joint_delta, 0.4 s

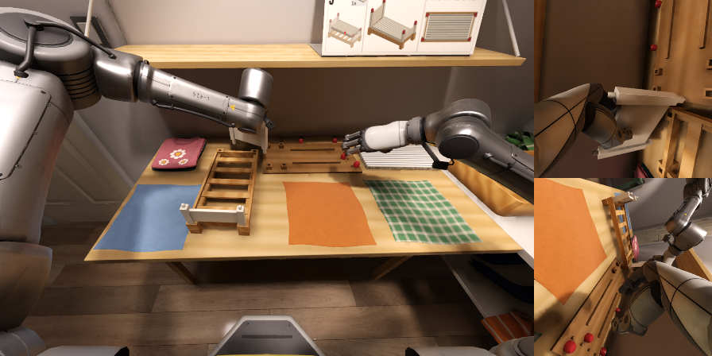R joints 28 75 -15 129 85 -54 -52, 601 -294 931, 66 1 -75, -1 100 0, 49, tips 13 18 134, 25 84 135, 7 84 135, -11 84 131. L joints 104 41 -102 103 51 -71 54, 741 72 948, 30 54 -79, -86 50 2, 2, tips 16 -36 134, 24 -54 136, 5 -54 135, -11 -54 131. Torso joints 575. Base. Head 0 45. Camera 137 -2 1275, 70 0 -71, 0 -100 0

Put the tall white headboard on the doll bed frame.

R500500500500500500500499t500500500i500500500m500499500r500500500 L508482490466556411569498t501464484i495522489m500509495r499504498 B500500500
